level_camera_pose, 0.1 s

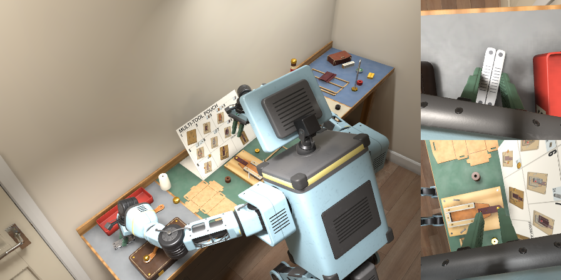R 0 1200 1314, -26 93 -26, -72 -1 70, 25. L -543 1387 869, -33 92 -18, -46 1 89, 32. Base. Camera 2213, -7 68 73, 99 11 0
R500800579474593474428499570025 L364847467467592482454501589032 B500500500

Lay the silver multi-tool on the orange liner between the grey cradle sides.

L364845467467592482454501589025
